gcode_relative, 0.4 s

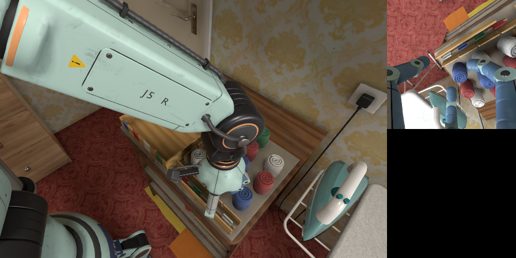R 349 -71 216, 0 0 -100, 73 68 0, 61, tips 0 -45 147, 30 17 147, -30 17 147. Base. Camera 212 -226 684, 29 57 -77, 88 -47 -1

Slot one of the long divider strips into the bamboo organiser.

G91 G1 X3.0 Y-6.5 Z-31.9 A0.1 B0.1 C-15.9 S29.4
M100 (thumb) 0.0 15.1 0.1
M100 (index) -7.4 -4.0 0.2
M100 (middle) 7.4 -4.1 0.2
